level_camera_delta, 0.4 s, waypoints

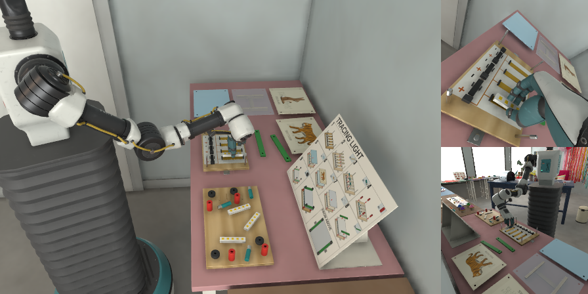R 53 860 1047, 0 100 2, -6 -2 100, 10, tips 14 32 124, 23 58 125, 6 57 125, -10 43 56, -22 42 51. Base. Camera 906, 0 62 78, 100 -1 0

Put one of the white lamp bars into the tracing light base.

R501502504500500500490t503528489i498487495m500487493r500499501l501500500 B500500500
